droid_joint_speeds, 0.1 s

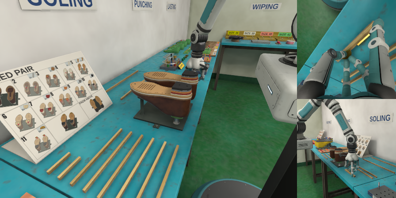R joints 45 41 110 1 29 -34, 411 -346 839, 0 1 -100, 98 -20 0, 11, tips 0 -12 146, 96 -31 142, 8 11 146, -9 13 145, -90 -29 145. Torso joints 719. Base. Camera 293 574 1209, 36 -80 -48, -92 -40 -1

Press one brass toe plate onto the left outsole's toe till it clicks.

[0.00, 0.00, 0.00, 0.00, 0.00, 0.00, 1.00, 0.000, 0.000, 0.000, 0.000, 0.000, 0.000, 0.000, 0.000, 0.000, 0.000, 0.000, 0.000, 0.000, 0.000, 0.000, 0.000, 0.000, 0.000, 0.00]
